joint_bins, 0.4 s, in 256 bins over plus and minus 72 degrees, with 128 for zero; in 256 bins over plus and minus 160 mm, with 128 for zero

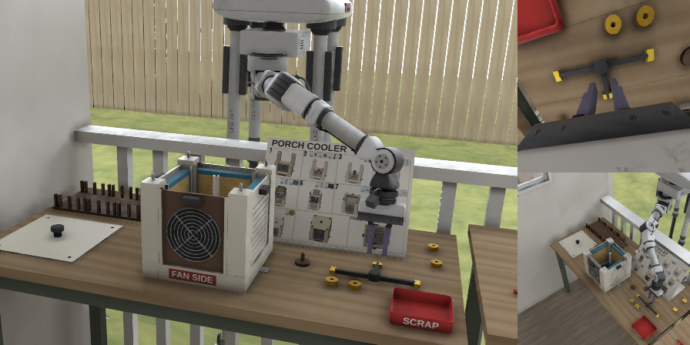R joints -19 98 -125 56 -72 64 72, 774 438 67, 17 -1 -99, -2 -100 0, 26. Torso joints 657. Base. Camera 2147 493 658, -93 -25 -29, -27 96 3

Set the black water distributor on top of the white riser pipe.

126 121 126 123 126 124 128 59 128 128 128 128
